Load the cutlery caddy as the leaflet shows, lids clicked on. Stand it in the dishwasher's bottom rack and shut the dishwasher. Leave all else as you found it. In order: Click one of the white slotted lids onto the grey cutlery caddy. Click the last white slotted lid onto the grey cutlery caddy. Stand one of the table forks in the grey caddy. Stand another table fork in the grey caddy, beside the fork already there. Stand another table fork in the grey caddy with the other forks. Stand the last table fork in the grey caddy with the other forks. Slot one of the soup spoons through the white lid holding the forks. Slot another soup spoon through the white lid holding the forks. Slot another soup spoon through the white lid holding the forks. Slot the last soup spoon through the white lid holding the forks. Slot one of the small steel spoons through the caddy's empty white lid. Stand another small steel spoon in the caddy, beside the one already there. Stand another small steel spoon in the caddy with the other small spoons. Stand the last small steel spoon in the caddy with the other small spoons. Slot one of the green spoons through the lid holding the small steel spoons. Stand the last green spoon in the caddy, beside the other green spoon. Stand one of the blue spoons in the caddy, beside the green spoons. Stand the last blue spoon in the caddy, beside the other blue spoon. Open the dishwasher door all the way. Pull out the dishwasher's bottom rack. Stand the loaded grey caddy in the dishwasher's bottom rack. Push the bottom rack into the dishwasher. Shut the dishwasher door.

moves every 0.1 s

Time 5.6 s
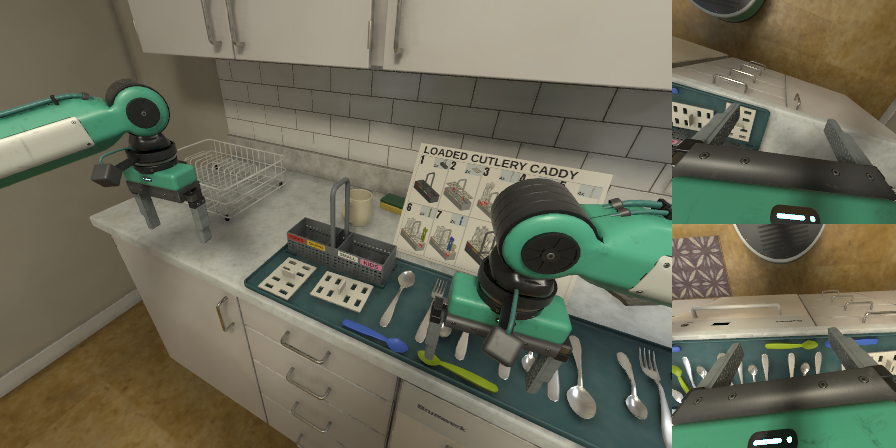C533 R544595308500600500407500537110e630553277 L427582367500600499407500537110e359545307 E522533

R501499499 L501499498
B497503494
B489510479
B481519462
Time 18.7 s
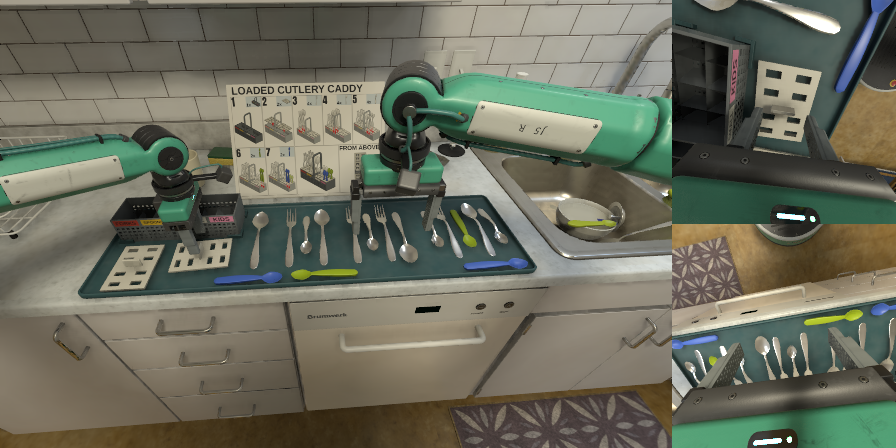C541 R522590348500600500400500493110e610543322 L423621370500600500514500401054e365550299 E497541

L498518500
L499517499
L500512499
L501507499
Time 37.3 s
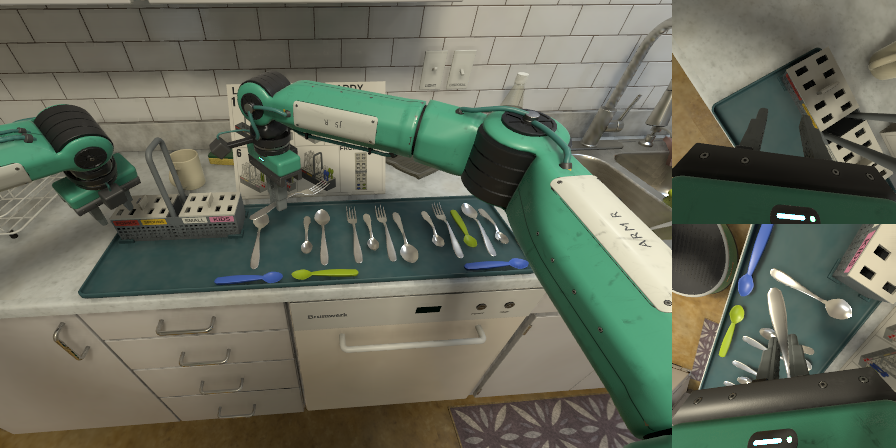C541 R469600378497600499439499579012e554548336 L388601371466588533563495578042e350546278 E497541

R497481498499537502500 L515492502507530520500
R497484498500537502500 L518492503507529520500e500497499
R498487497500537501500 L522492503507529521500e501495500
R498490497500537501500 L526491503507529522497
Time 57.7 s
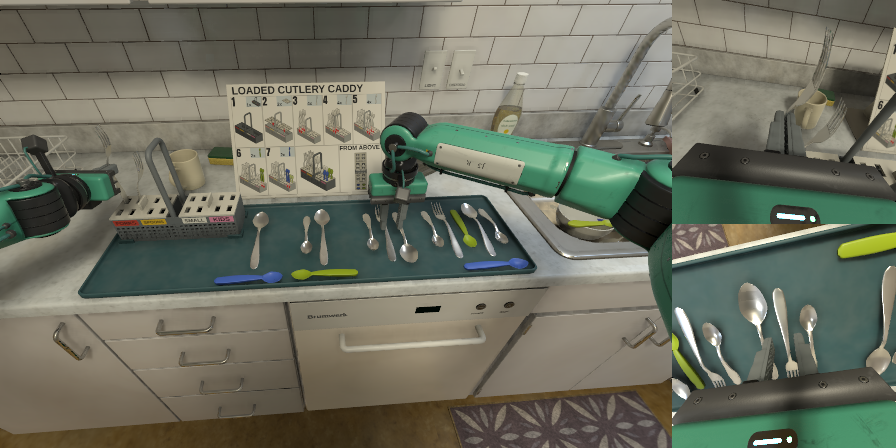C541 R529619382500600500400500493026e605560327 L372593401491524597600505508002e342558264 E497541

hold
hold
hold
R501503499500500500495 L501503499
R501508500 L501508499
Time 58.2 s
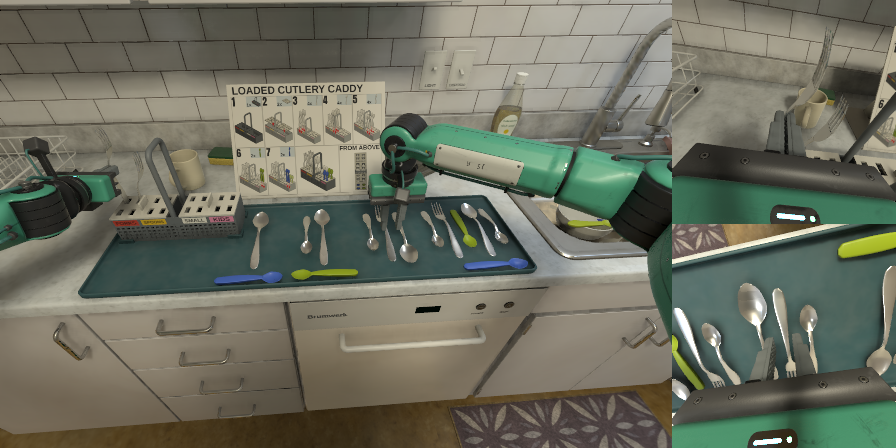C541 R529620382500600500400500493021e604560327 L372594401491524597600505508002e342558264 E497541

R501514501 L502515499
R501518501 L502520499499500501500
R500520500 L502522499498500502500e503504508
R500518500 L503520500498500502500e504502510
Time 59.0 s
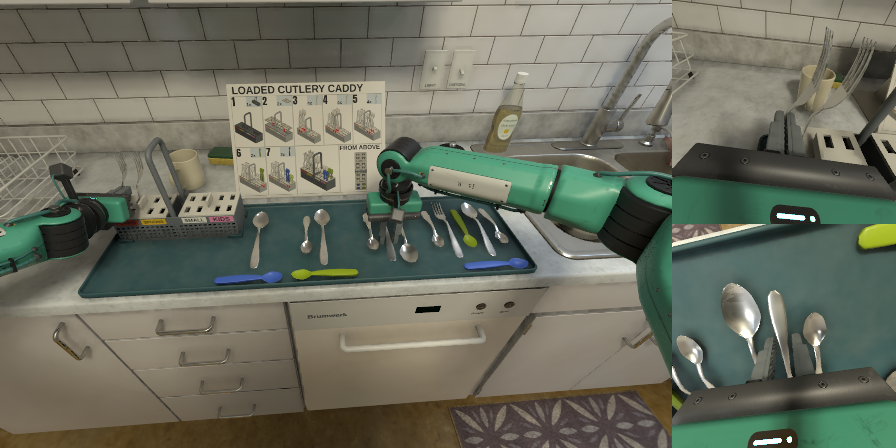C541 R529632383500600500400500493021e603566327 L373608401491527596599509507002e344562267 E497541

R501499499
R501499499500500500495
hold
R501499499500500500496 L501498499500500500512
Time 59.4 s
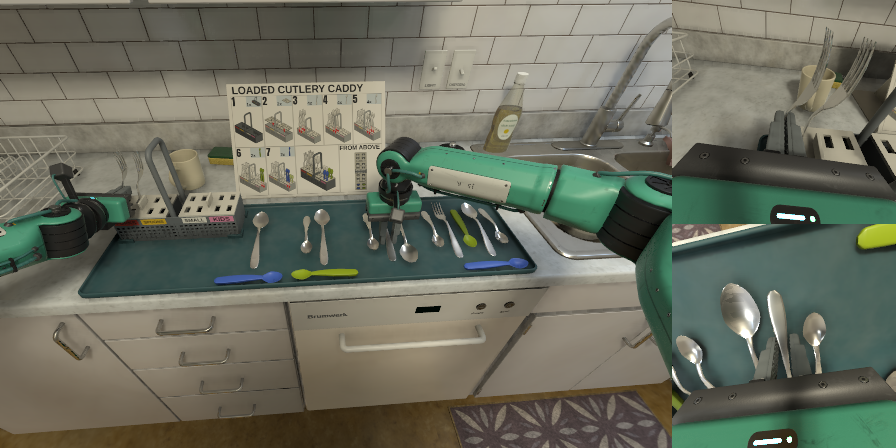C541 R529632383500600500400500493013e603566327 L373608402491527596599509507002e344562267 E497541

hold
R501499499501500501495 L502498499
L503498499
R501499499500500500495 L504498499
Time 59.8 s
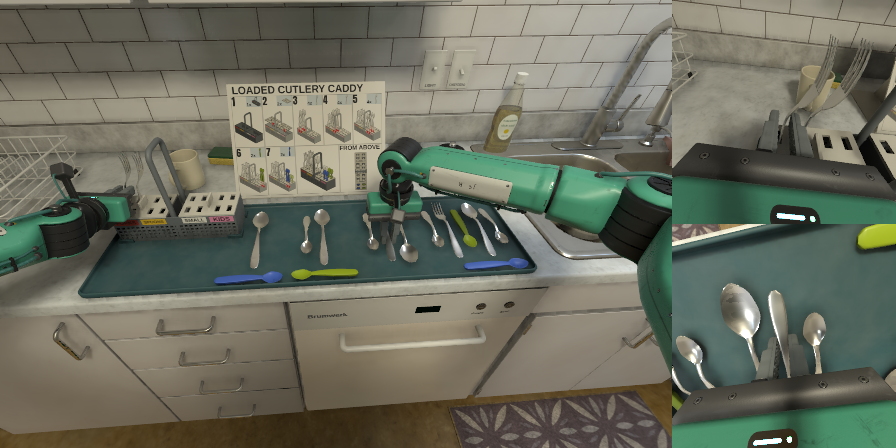C541 R529632383500600500400500493012e604566327 L374607402491527596599509507014e344562268 E497541

R501499499500500500504 L503498499
R501499499500500500500
hold
R501499499500500500490
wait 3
R501492499 L502496493
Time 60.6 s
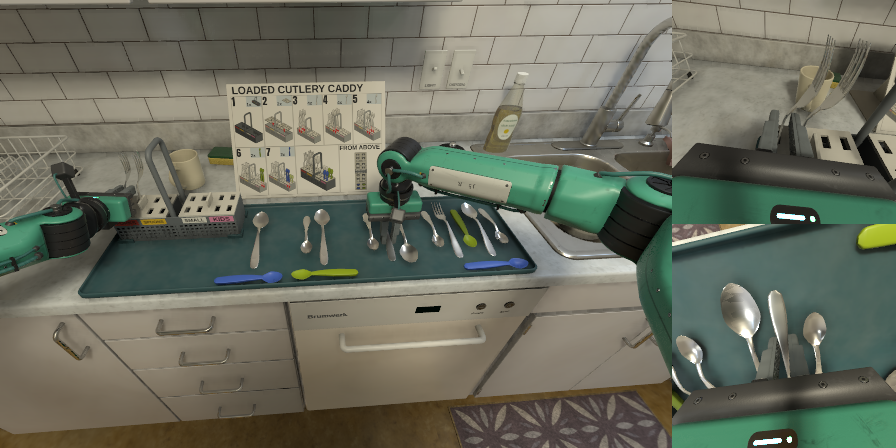C541 R529632383500600500400500493012e603566327 L374607402491527596599509507014e344562268 E497541

R500484499500501500500 L503494486
R496474498500505500500 L504489471
R490468497500511500500 L505484458
R479465496500522501500 L509481451501501502500
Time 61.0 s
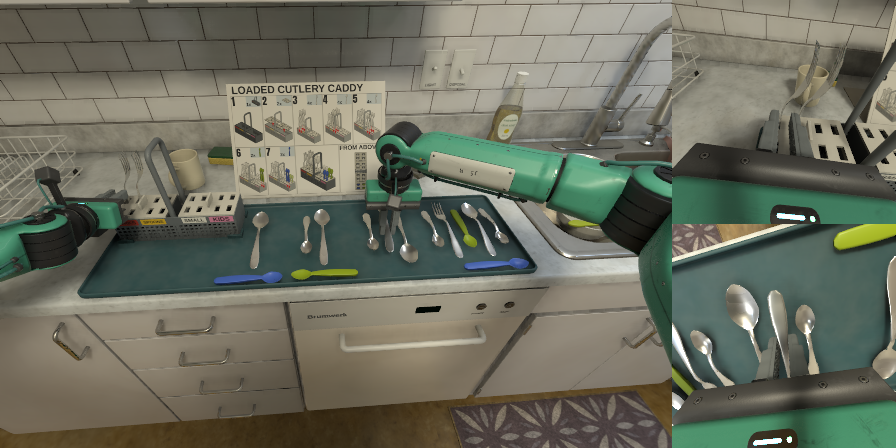C541 R527622383500600500400500501012e602562327 L376603390490527596599509508014e340560258 E497541

R470467495499531501500 L515482452502503506503
R466468496499535501500e472484511 L528485463504505512500
R465468496499536501500e471482510 L540487475506508518500
R465469496499537501500 L550489484508510523500
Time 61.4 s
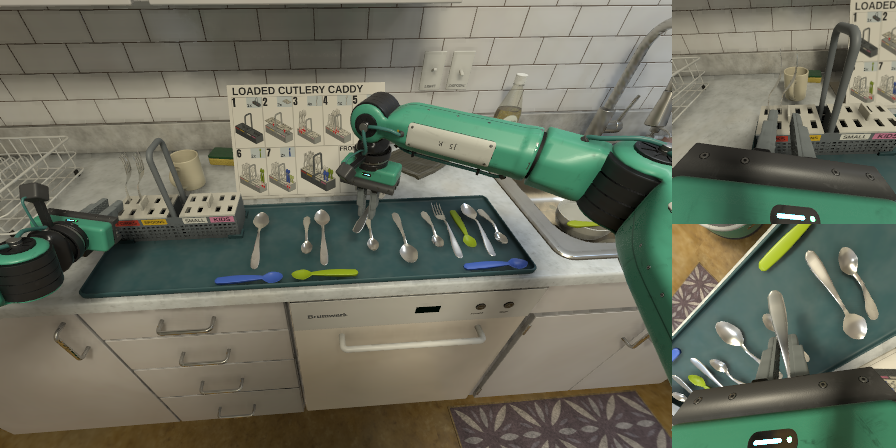C541 R513609382499600499413499549012e593555332 L387597375493521598597524501017e338561248 E497541

R465472495499537501500 L555490489509512526500
R465474495499537502500 L557489490510512526500e506499527
R465477496500536502500 L556490490510512526504
R466480496500536502500 L556490489509512526500
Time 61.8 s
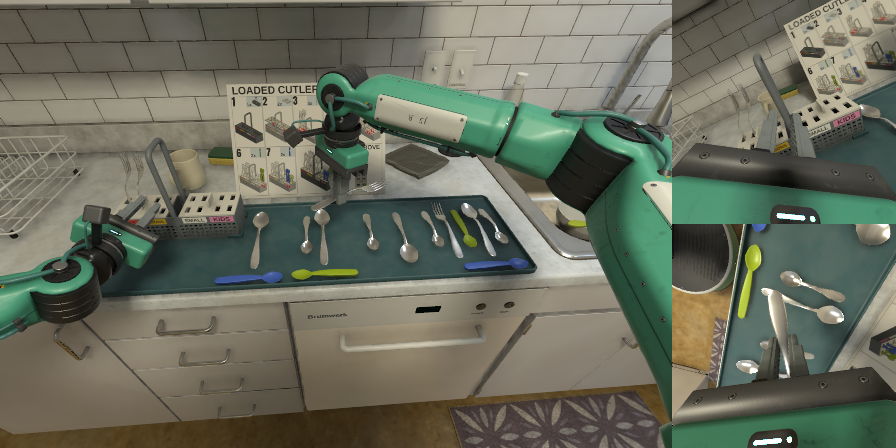C541 R498598380496600498451499587012e580549334 L410593371506507600580560491021e340561258 E497541

R465484495500537502500 L556491489509512526500
R465487495500537502500 L557491489509512526500
R466490496500536502500 L556492489509512526503e514494534
R466493496501537502500 L557492489510512526500e517490536
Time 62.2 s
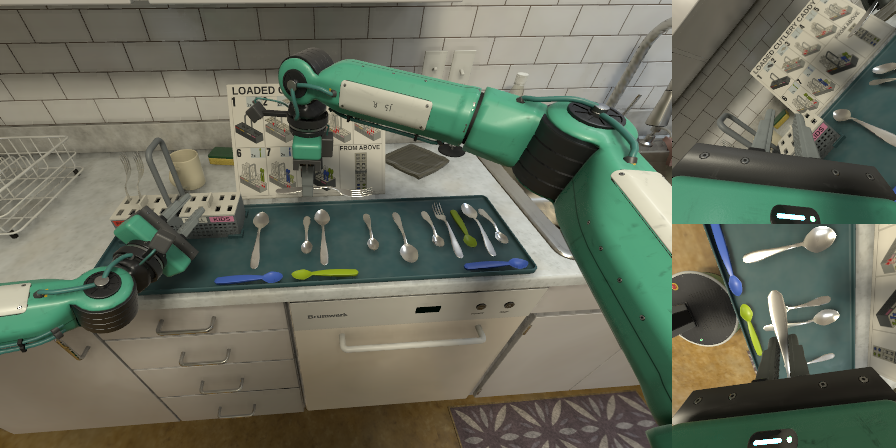C541 R482593379494600501503500600012e569546336 L434591367522500598549587489024e345560270 E497541

R466494496501537502500 L557493489509512526500e520489537
R467496496500535501500 L555493491509511525500e520487536
R470495497500532501500 L550493494508510523500e523484535
R478496497501524501500 L543495501506508518500e524484533
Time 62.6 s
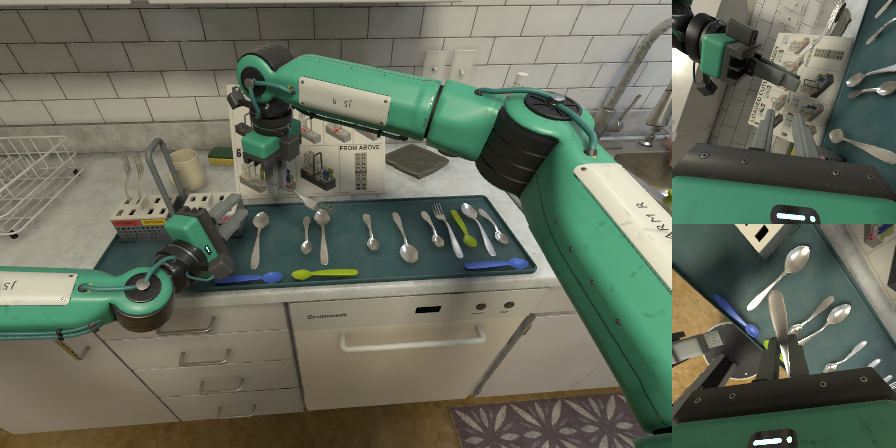C541 R468591377494600504552500585012e555543335 L457588363538499593512599496024e354554286 E497541

R487497497501516501500 L535496509504506512497
R495498498 L526498517502503507500
R499499499500502501500 L520499522
L513499520
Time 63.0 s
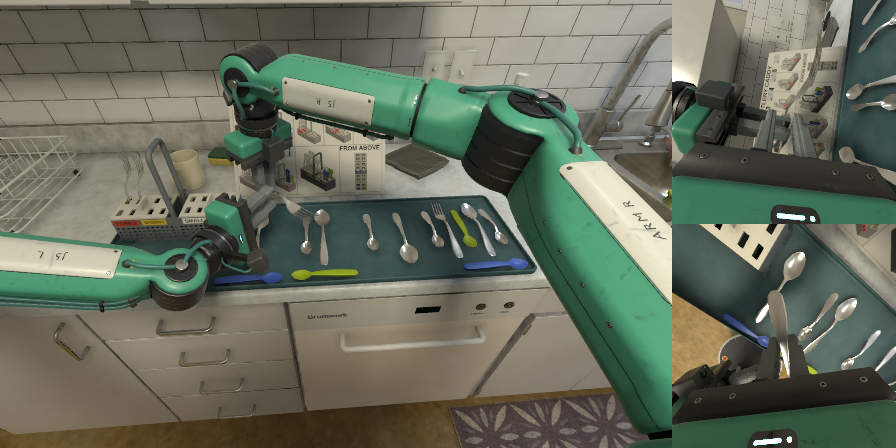C541 R464590377493600506564500577012e552543335 L468587370543500590500600500021e363550297 E497541

L509499514500501500500
L505498507
hold
hold
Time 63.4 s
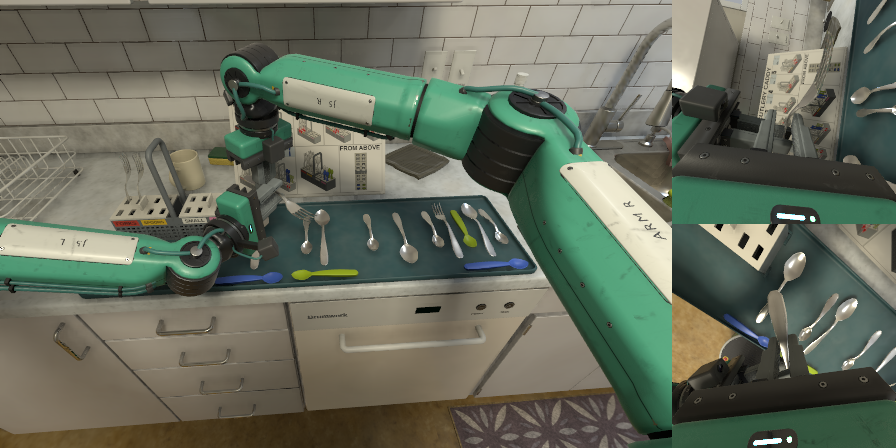C541 R464590377493600506564500577012e552543335 L470587375544500590500600500021e365550299 E497541

hold
hold
hold
L501500499
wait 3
L500499499
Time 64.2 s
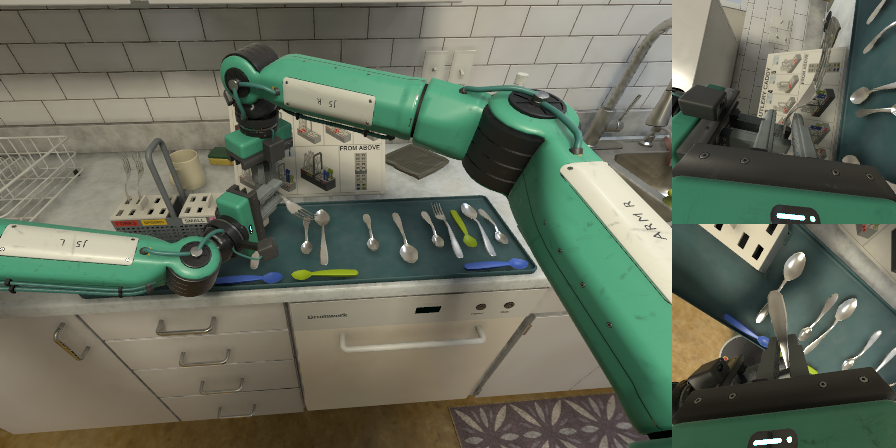C541 R464590377493600506564500577012e552543335 L470587375544500590500600500021e365550299 E497541

hold
L500499499
L500499499500500500479
hold
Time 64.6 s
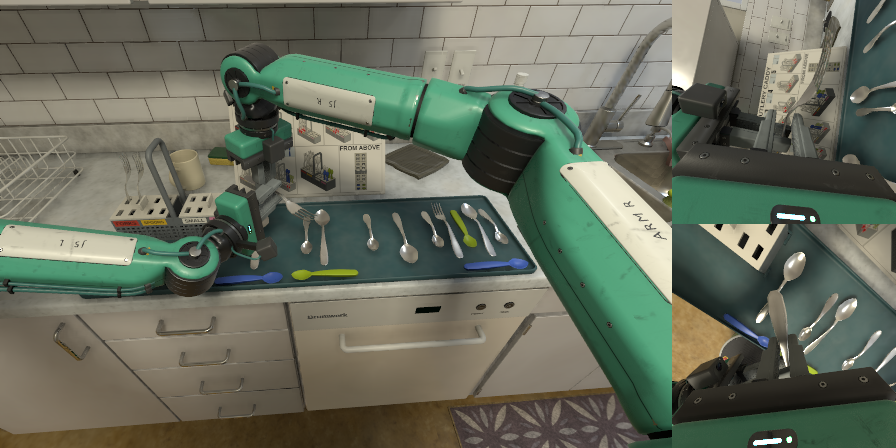C541 R464590377493600506564500577012e552543335 L470587375544500590500600500014e365550299 E497541

hold
hold
R502500498500500499520
hold
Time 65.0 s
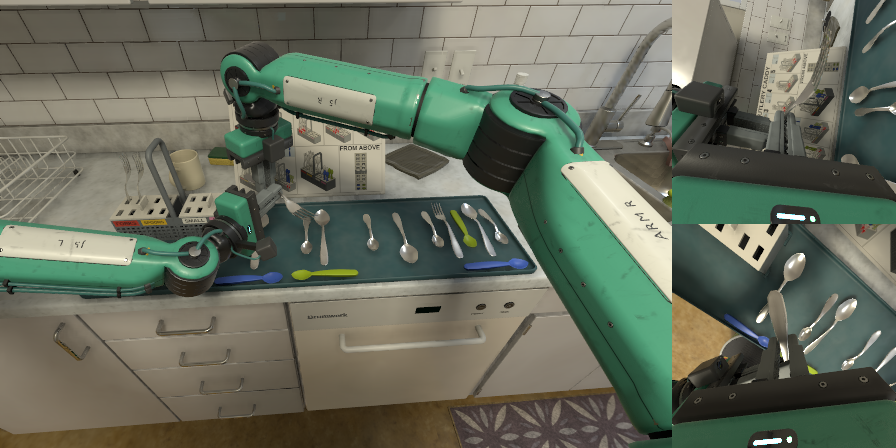C541 R464590377493600506564500577016e552542335 L470587375544500590501600499002e365550299 E497541

hold
hold
R501498499
R501491499
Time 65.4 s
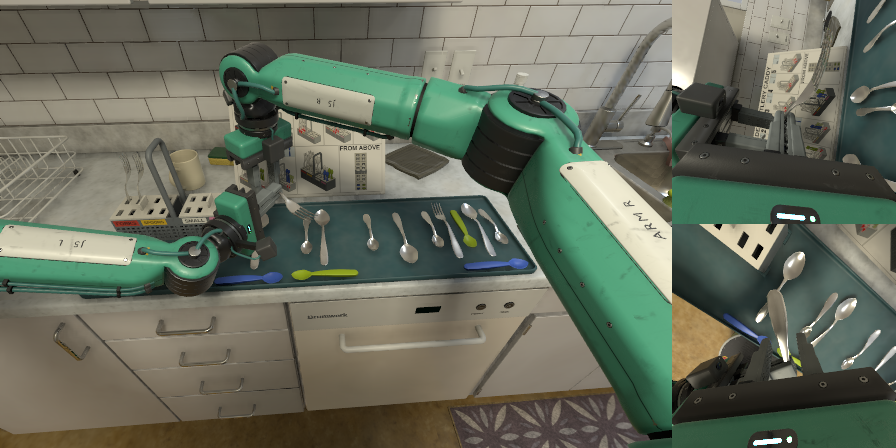C541 R464590377494600506564500577032e552542335 L470587375544500590500600500002e365550299 E497541

R504483500500499500500 L501499498500499499500
R516482503500492500500 L498499492498498495500
R531486506500483500497 L493498486496496490500
R547494511500473499500 L481497483494493483500
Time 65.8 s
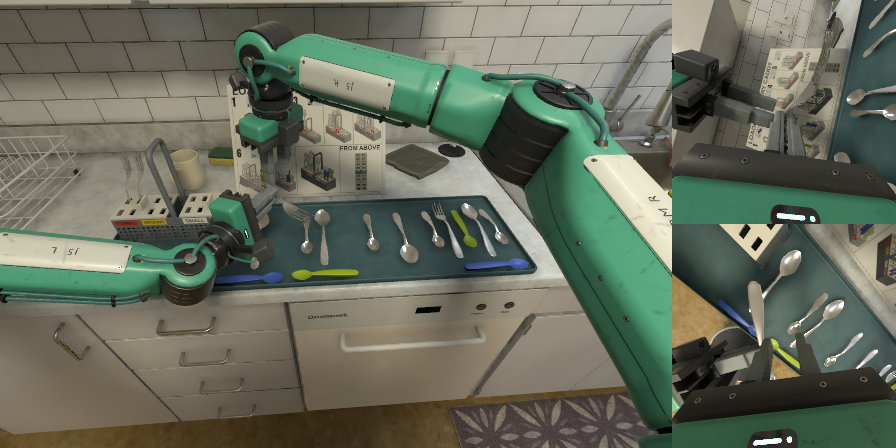C541 R472583379493600505550499587029e557540335 L467587371540500592511599496002e364552297 E497541

R559501514500467498500 L465496485493491478500
R562506515499465499500 L451496491492490475500e469514463
R562507514499464498497 L440495498492490474500e469510456
R561508513500464498500 L436494501491490474500e470507451
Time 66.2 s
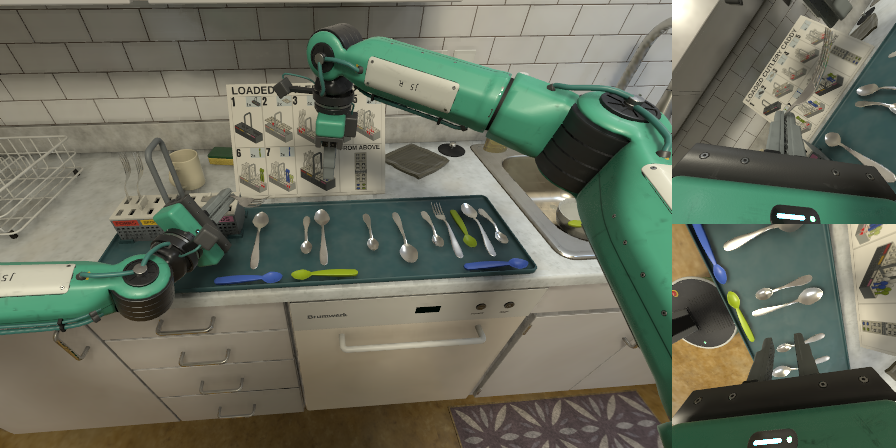C541 R498586386494600501500499600026e576543334 L445586368525499597547587489002e351558282 E497541

R560510511500464498500 L436494502491490475500e475505452
R559514508500464499500 L437495502491490475500e478503452
R558516506500464499500 L437496502491489475500e482501454
R556520503501464498500 L437495502491489475500e485501456
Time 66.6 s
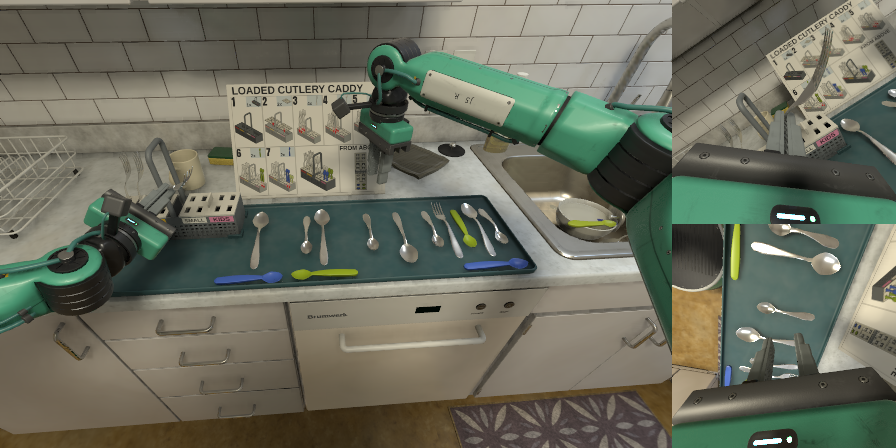C541 R523592390496600499449499586026e593548331 L417584369511506599578561488002e341559261 E497541

R555523500501464498500 L438496503492490475500e490500460
R554526497501464499500 L441497509492490476500
R552528495501464499500 L447497516492490477500
R551530494501464499500 L455498526492491478500
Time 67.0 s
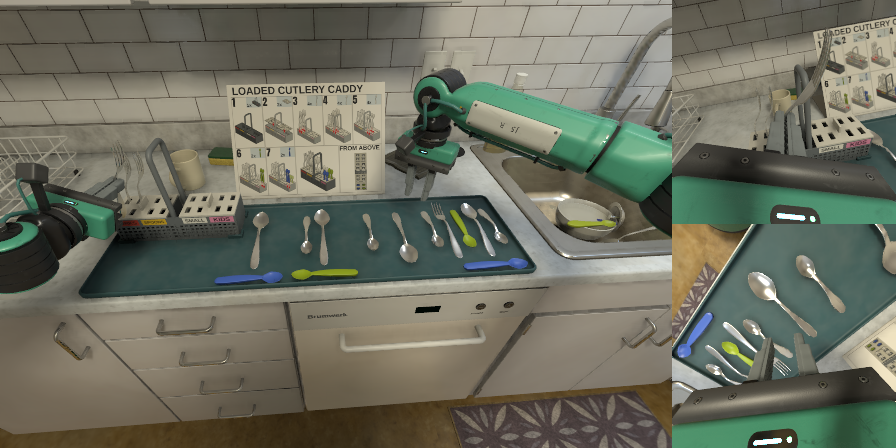C541 R545604389498600499412499548026e610554324 L392583375500516599596528496002e338559247 E497541

R550532492501464499500 L462500534492492479500
R548531492501466499500 L472502536494493483500
R543528493501469499500 L480505532496494488500
R533520494500477499500 L489511522498497494500
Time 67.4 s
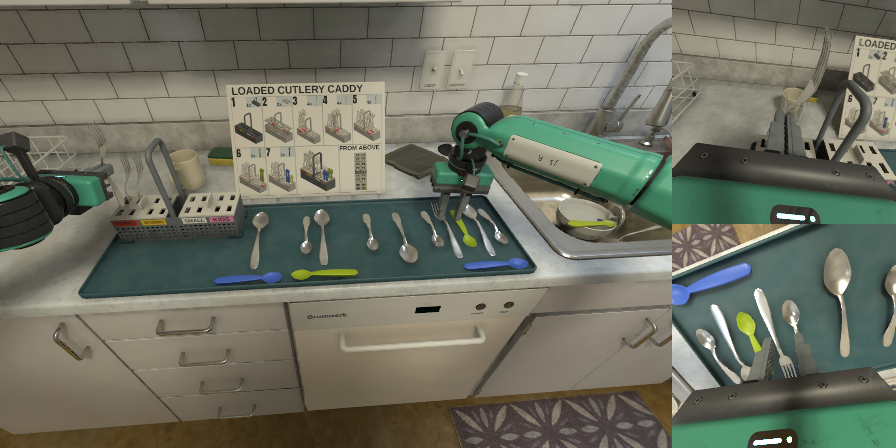C541 R564617386499600500400499502026e623561315 L380585389495524597600505503002e339558253 E497541

R520512495500485499500 L497515511
R509505497 L500516503500500500500
R503501498500498500500 L501514500
L501509499
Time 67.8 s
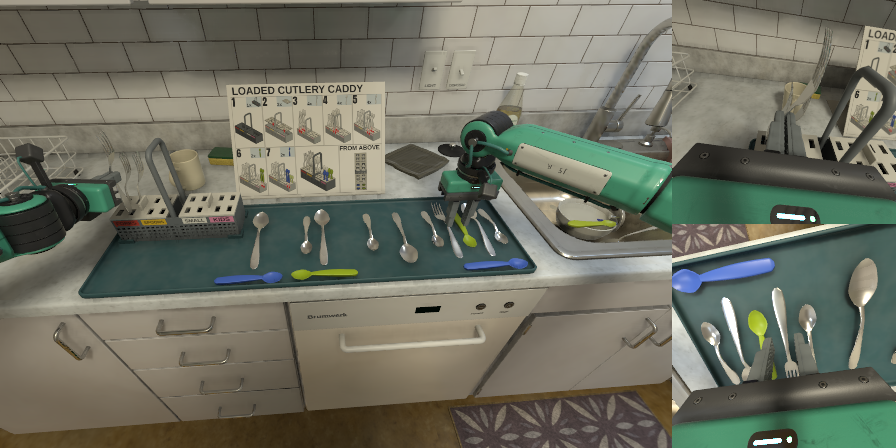C541 R568620385500600500400500493026e626562313 L380592391496524597600505503002e340560257 E497541

L501506499
L501502499
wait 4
R500499499
R499499499 L500498498
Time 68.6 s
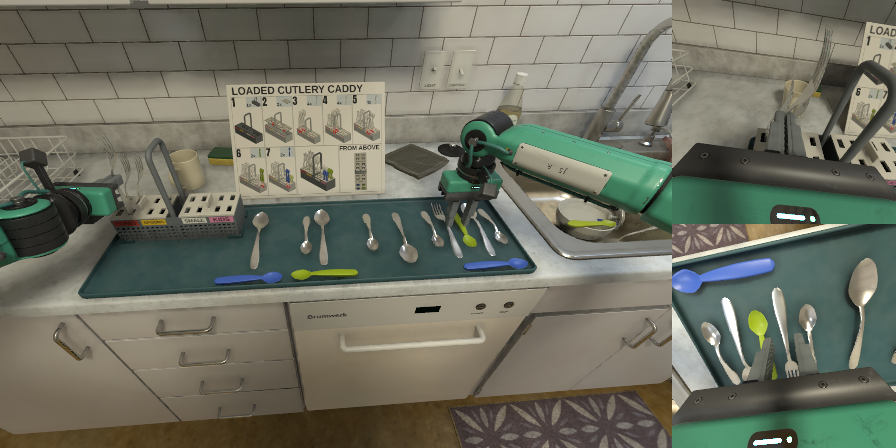C541 R568620385500600500400500493026e626562313 L380593391496524597600505503002e340560257 E497541

hold
hold
hold
R501503500501500500494e497498503 L501503499
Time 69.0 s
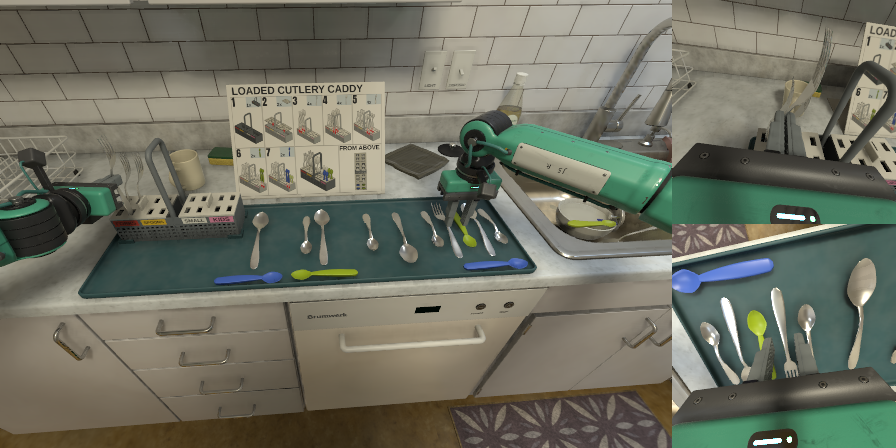C541 R567620385500600500400500493026e626562313 L380593391496524597600505503002e340560257 E497541

R501508501 L501508499
R501514501 L501514499
R501518501 L500518500e502504507
R501519501 L501520499500500501500
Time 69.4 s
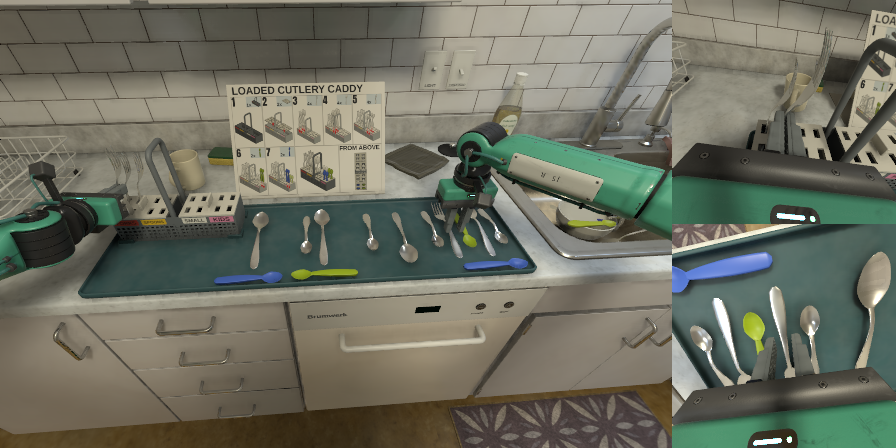C541 R567626386500600500400500493020e626563313 L380600391496524597600505503002e340562258 E497541

R500518500500501500500 L502519499501500501500
R500514499 L502515499501500501500
R501509499 L501510499
hold
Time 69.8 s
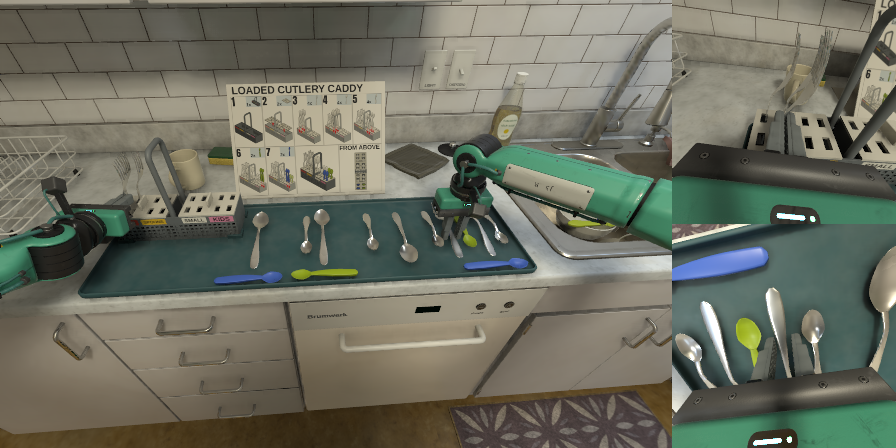C541 R567632386500600500400500494020e625566313 L380606391495523597600506503002e341564259 E497541

hold
hold
R500499499500500500495
hold
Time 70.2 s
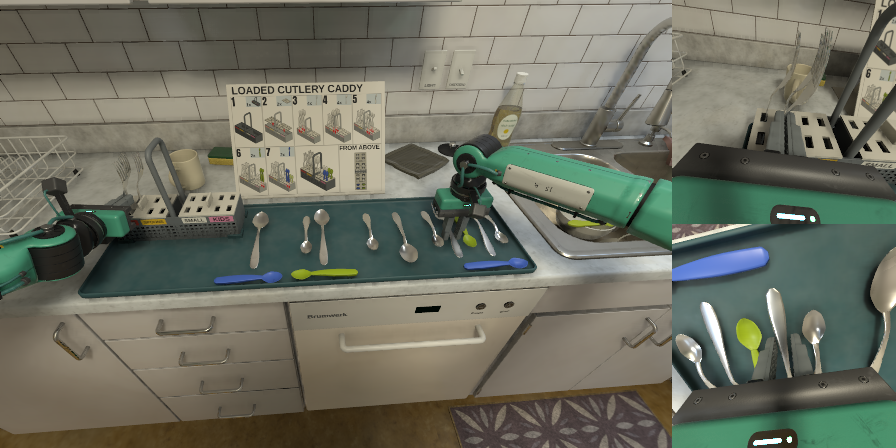C541 R567632387500600500400500494015e625566313 L380606391495523597600506503002e341565259 E497541

hold
hold
R501500499500500500496 L501498499500500500510
L501497499
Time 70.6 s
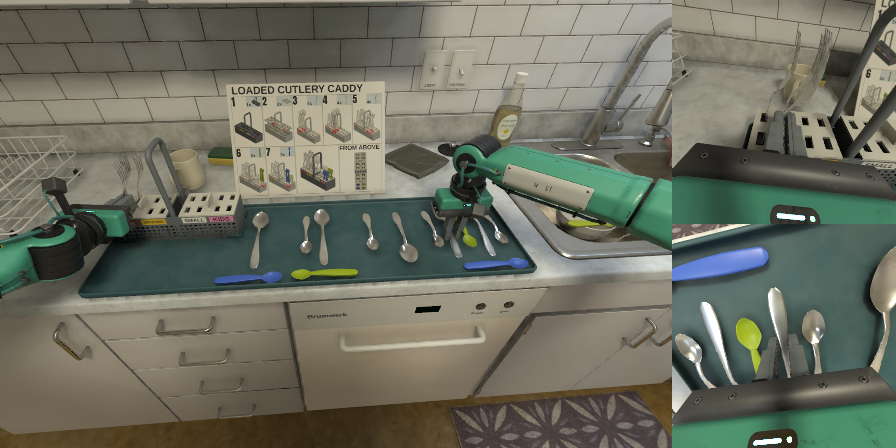C541 R567632387500600500400500494013e625566314 L380606391495523597600506503012e341564260 E497541

R501500499500500500495 L503497499
L505498499
R501500499500500500494 L505498499500500500507
hold
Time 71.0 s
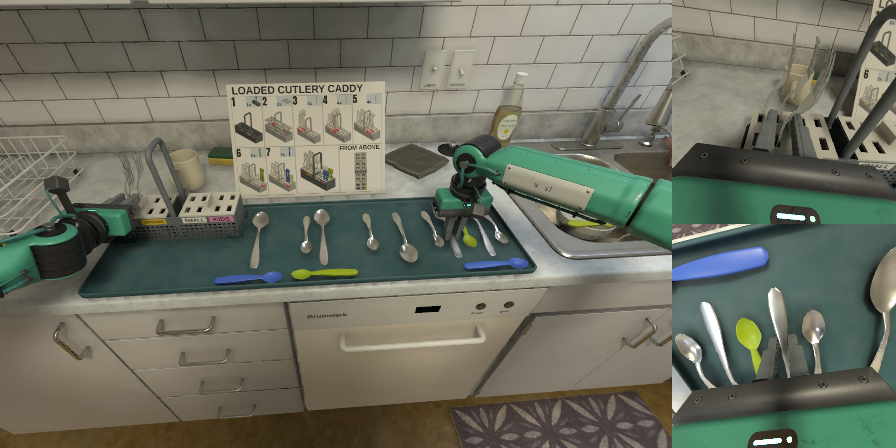C541 R567632387500600500400500494012e625566314 L382606391495523597600506503019e341564260 E497541

L502499499
hold
hold
hold
R501493499 L501497495
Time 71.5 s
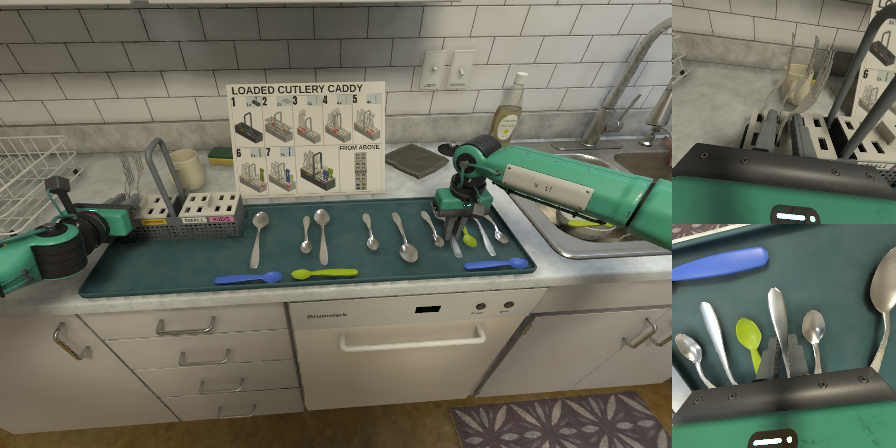C541 R568631387500600500400500494012e625566314 L382606391495523597600506503019e341564260 E497541

R499485498 L501495488
R492474498500505501500 L502490475
R482467497500512501500 L504487465501501502500
R466464495500522500500 L514485465503503508500
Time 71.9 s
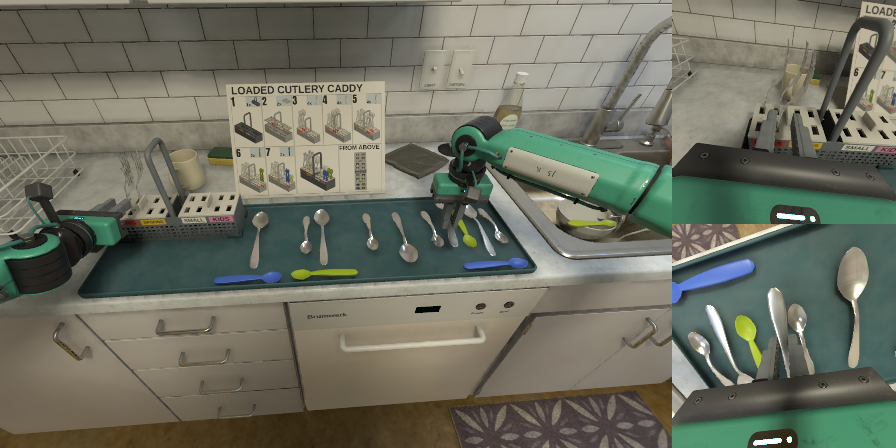C541 R562620386499600500400499506012e624563315 L383602380496522597600509502019e338563252 E497541

R452466494499530500500 L527486472505505514500
R444467494499535501500e469486522 L539489482507507519500
R443468494499537501500e467485521 L545491489508509523503
R445470494499537501500e465486520 L548490491509510525500
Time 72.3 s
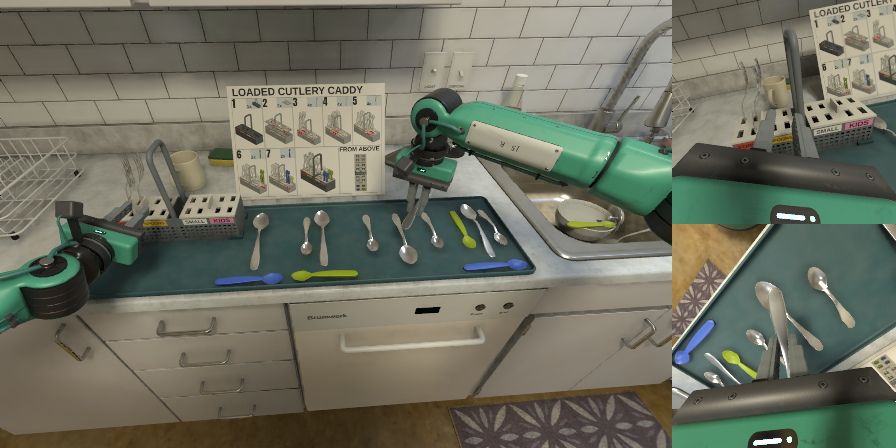C541 R539608384499600499416500555012e612558323 L400598373502512599592538494022e339564252 E497541

R444471493499537502500e464486518 L549489490509510525500
R444473493499537502500 L550489489509510525500e507500525
R444476493499536501500 L549489489509510524500e508497526
R444481494500537502500 L549490490509510524500
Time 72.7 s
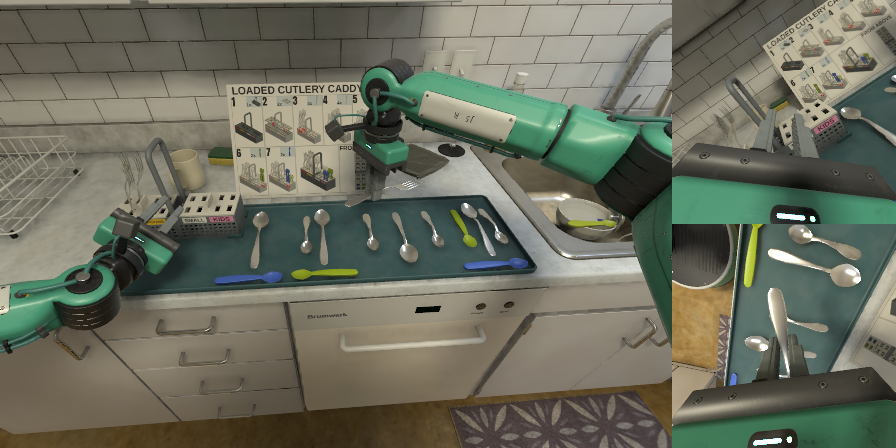C541 R517597381497600498451500587012e596550330 L418594370512503599574567489022e341563261 E497541

R444484494500537502500 L549492490508510525503
R444487494500537502500 L550491490509510525500
R444490493501537502500 L550491489509510525500
R445493493501537502500 L549492489509510525500
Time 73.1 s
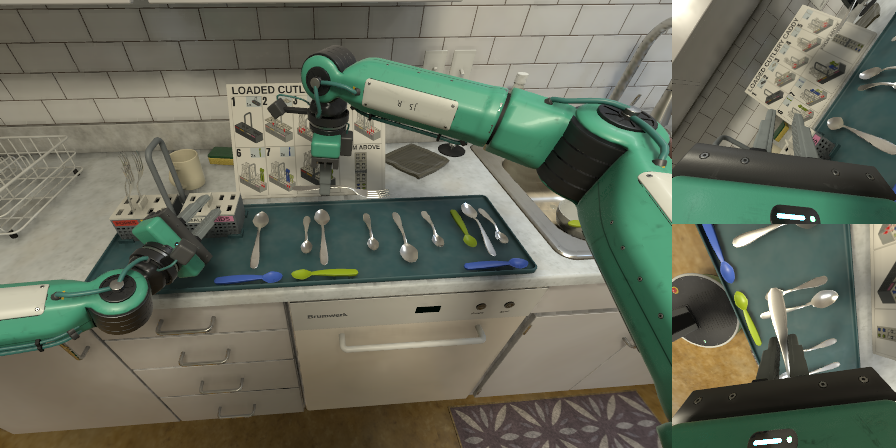C541 R490592379494600501511499599012e578546334 L442590366528498596538592491022e346562273 E497541

R446494494501536502500 L549492489508510524504e517488532
R448495495501535502500 L547492492508509522500e520485533
R452495495501532502500 L542494497507508520500
R465497495500524501500 L535496504505506515500
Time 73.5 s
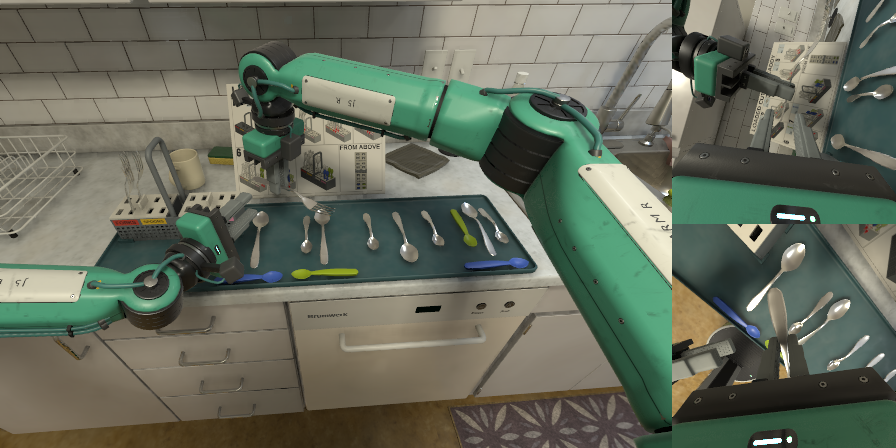C541 R468590377493600505556500583012e558544335 L461587364541499591507600498026e354557286 E497541

R478497497500516501500 L528495511503504510495
R491498498501508501500 L522498518501502505500
L517499522500501502500
L512499519
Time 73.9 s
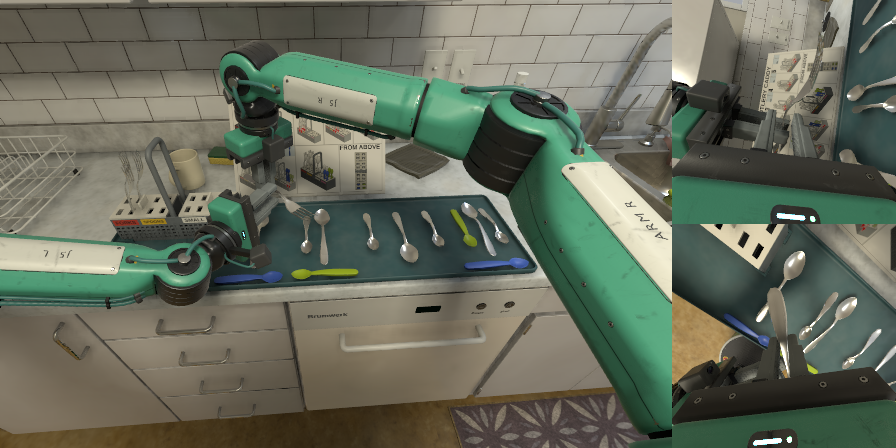C541 R464589377493600506564500576012e552543335 L468587371543500590500600500021e362554296 E497541

L508498513
L504498505
hold
hold
L501499499
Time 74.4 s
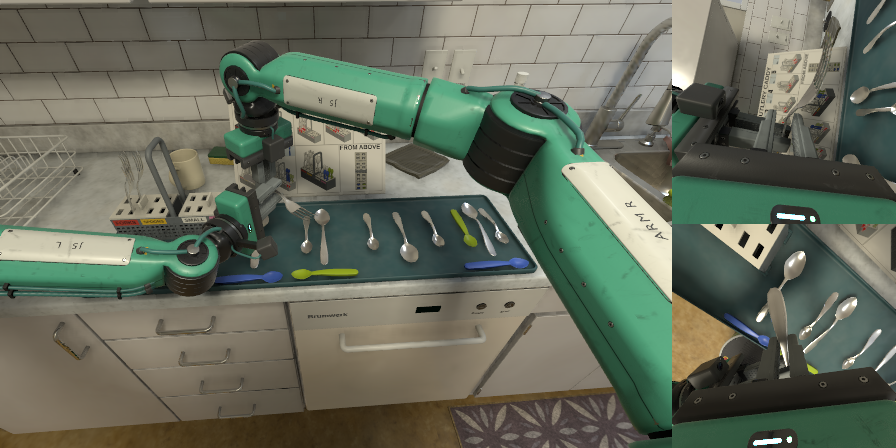C541 R464589376493600506564500577012e552543335 L470587375544500590500600500021e364553298 E497541

hold
hold
R502499499 L502500499
hold
R502499499
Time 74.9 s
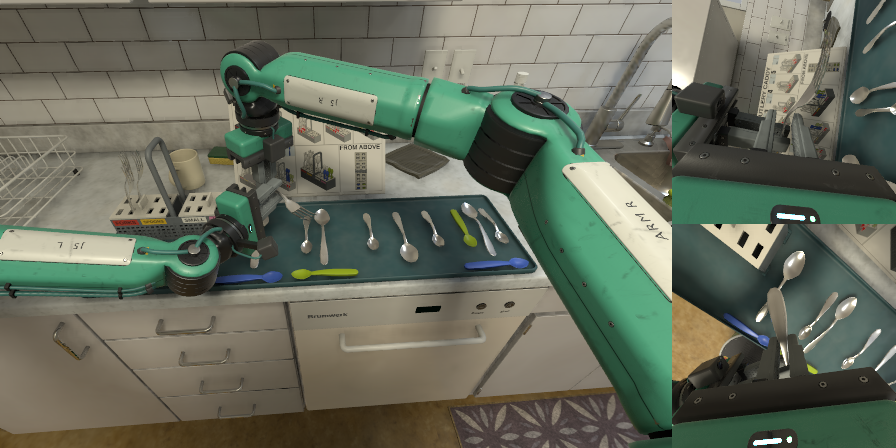C541 R464589377493600506564500577012e553543335 L470587375543500590500600500021e364554298 E497541

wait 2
L501499499
L500499500
hold
L500499500501500500479
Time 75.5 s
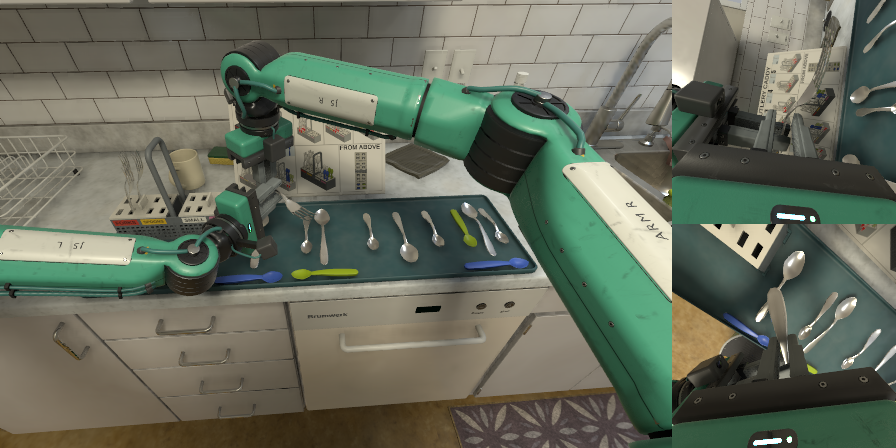C541 R464589377493600506564500577012e553543335 L470587375544500590500600500019e364554298 E497541

hold
L501499499
hold
R502500499499500500520
hold
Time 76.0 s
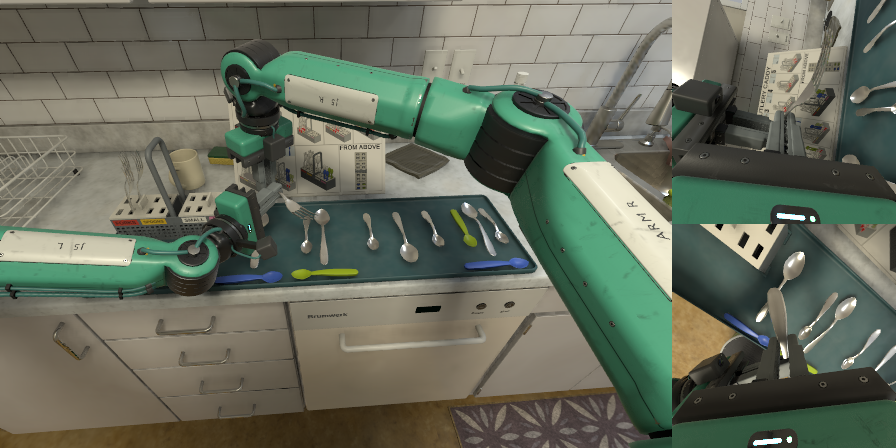C541 R464589377493600506564500577020e553543335 L470587375543500590501600500002e364554298 E497541

R501500499500500499500 L501498499500500501500
R501500498
R501498498 L501499498
R502491499
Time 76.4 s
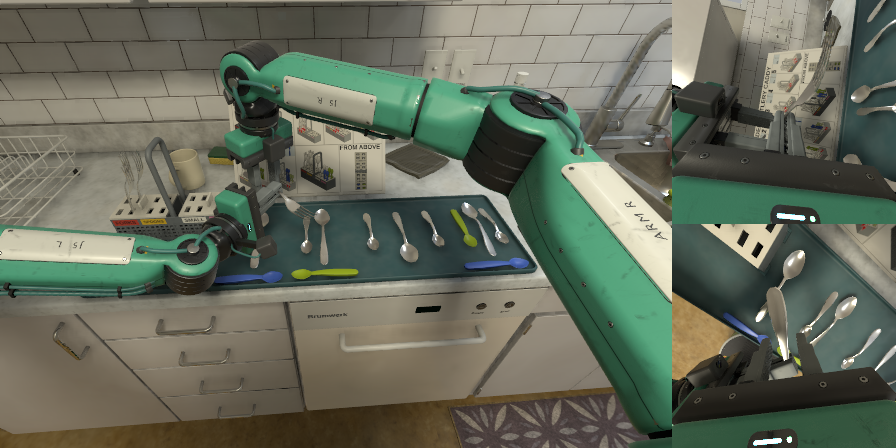C541 R464589377494600506564500577032e552543335 L470587375544500590500600500002e364554298 E497541

R502483499500499500500 L501499498500500499500
R500483500500491500500 L498499492498498495500
R497488502500482500497 L492498485497495489500
R495498504500474499500 L478498482495492482500
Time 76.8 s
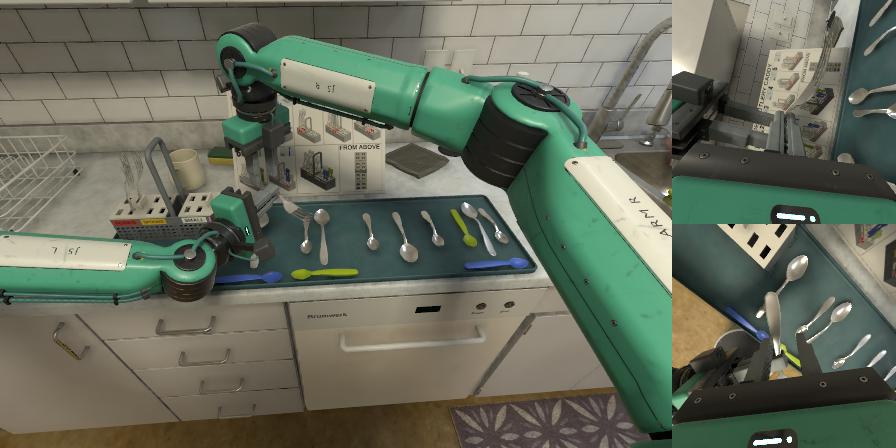C541 R463584377493600505553500584029e550540334 L468587372540499592508600497002e362556296 E497541

R495506506500468499500 L463496484493491477500e478514474
R494511506500465499500 L447495491492490475500
R495512505500464498500 L437495498492490475500
R495513504500464498500 L433495501492490475500
